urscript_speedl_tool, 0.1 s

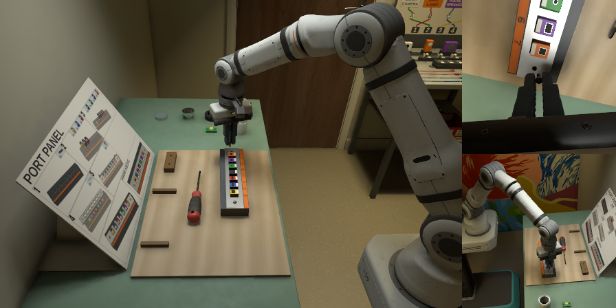R 14 588 848, 1 100 0, -93 1 -36, 7. Base. Camera 674, 2 60 80, 100 -3 0

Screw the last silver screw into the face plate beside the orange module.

speedl(in_tool([0.005, -0.011, 0.027, 0.01, -0.06, -0.15]), a=5)
rq_move(255)
set_base([0.000, 0.000, 0.00])
